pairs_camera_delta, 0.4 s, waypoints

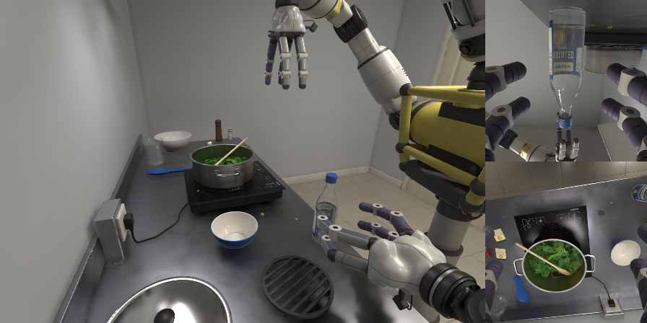R 155 -308 877, 1 93 38, 16 37 -92, 202, tips 29 -117 235, 29 116 235, -29 116 235, -29 -116 235. L 286 170 642, -28 -22 93, -96 12 -26, 115, tips 29 70 234, 29 -70 235, -29 -70 235, -29 70 235. Camera 526, -1 -93 -37

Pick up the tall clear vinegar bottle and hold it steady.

R: position x=+0 y=+0 z=+0 rotation rx=-0.2 ry=+0.0 rz=+0.0 | L: position x=-1 y=+1 z=+5 rotation rx=-0.3 ry=+0.0 rz=+0.2 grip=+1 thumb thumb_x=+0 thumb_y=+0 thumb_z=+0 index index_x=+0 index_y=+0 index_z=+0 middle middle_x=+0 middle_y=+0 middle_z=+0 ring ring_x=+0 ring_y=+0 ring_z=+0
